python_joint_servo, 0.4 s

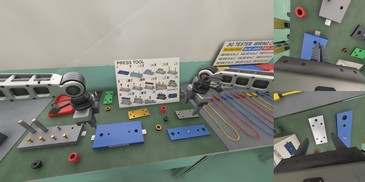R joints 94 63 -107 96 -90 76 -59, 449 -345 76, 0 0 -100, -100 -3 0, 74. L joints 99 45 -107 118 91 -78 -13, 380 158 105, 0 0 -100, 100 9 0, 7. Torso joints 342. Base. Camera 126 -9 476, 78 -8 -62, -10 -99 0
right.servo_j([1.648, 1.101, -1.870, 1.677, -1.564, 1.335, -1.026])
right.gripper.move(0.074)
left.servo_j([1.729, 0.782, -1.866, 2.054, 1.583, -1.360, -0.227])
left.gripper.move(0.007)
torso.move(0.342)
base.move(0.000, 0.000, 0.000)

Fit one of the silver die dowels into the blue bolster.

left.servo_j([1.656, 0.619, -1.866, 2.042, 1.521, -1.320, -0.132])
left.gripper.move(0.000)
